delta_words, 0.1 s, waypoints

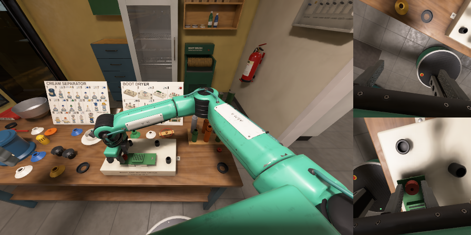R -248 512 289, -1 100 1, 4 -1 100, 36. L -500 301 140, 0 100 0, 97 0 26, 110. Base. Head -15 42. Camera 616, 0 67 74, 100 0 0

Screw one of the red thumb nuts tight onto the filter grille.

R away 1 ccw 1 L right 0 tipaway 0 B501500500 E504500
